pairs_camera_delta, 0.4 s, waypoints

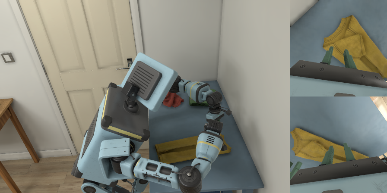R 336 306 1348, -2 74 67, -66 50 -57, 32. L 435 199 1506, 17 90 41, -77 38 -51, 34. Base. Camera 1157, -11 -81 -57

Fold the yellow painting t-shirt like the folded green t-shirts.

R: position x=+107 y=-11 z=+49 rotation rx=+2.4 ry=+21.2 rz=+18.3 | L: position x=+21 y=+3 z=+36 rotation rx=+1.3 ry=+17.7 rz=+11.5 | base forward=+0 left=+0 turn_left=+0.0
